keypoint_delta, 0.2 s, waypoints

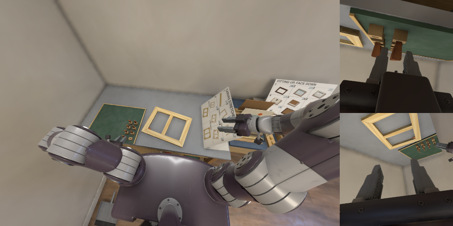R 272 515 276, -58 72 39, -57 -1 -82, 52. L -359 813 318, 13 61 78, -99 1 15, 31. Base. Camera 881, 0 83 56, 100 0 0

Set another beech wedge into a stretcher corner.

R500500501500500499501500499 L498507506501499502501499501 B500500500
